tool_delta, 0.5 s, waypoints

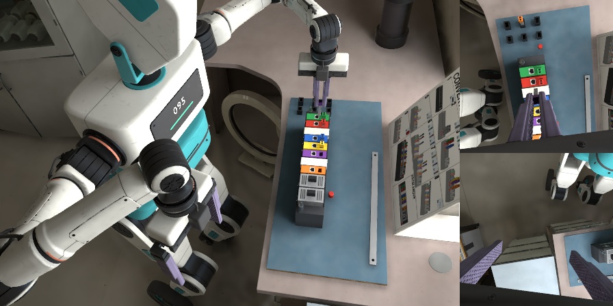R -146 725 352, 0 100 0, 48 0 88, 128. L 163 915 889, 1 100 1, 98 0 -18, 11. Base. Camera 1138, -9 78 62, 99 11 0

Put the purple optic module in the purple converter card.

R500499500500500500500 L396513535500499500489 B500500500
